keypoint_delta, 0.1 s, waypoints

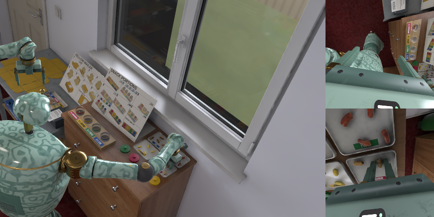R 265 1437 1164, 0 100 0, 70 0 -72, 24. L -516 1073 1322, 0 100 0, 95 0 32, 110. Base. Camera 2404, 10 65 75, 99 -16 0

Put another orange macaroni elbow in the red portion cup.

R500500499512500491490500512 L501500501499501498499499499 B500500500
